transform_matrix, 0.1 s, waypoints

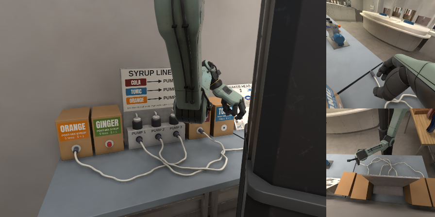R -21 -586 174, -8 -36 -93, -92 39 -7, 32, tips 20 30 149, 31 82 150, 8 82 150, -13 48 80. Base. Camera -39 344 438, 37 -89 -26, -92 -38 -1
matrix: -0.386 -0.919 -0.081 -0.021 -0.847 0.388 -0.363 -0.586 0.365 -0.072 -0.928 0.174; gripper: 0.032; thumb: 0.020 0.030 0.149; index: 0.031 0.082 0.150; middle: 0.008 0.082 0.150; ring: -0.013 0.048 0.080
base: 0.000 0.000 0.000

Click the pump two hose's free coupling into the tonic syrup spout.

matrix: -0.456 -0.885 -0.098 -0.037 -0.813 0.459 -0.359 -0.586 0.363 -0.084 -0.928 0.177; gripper: 0.033; thumb: 0.019 0.030 0.149; middle: 0.008 0.081 0.150
base: 0.000 0.000 0.001
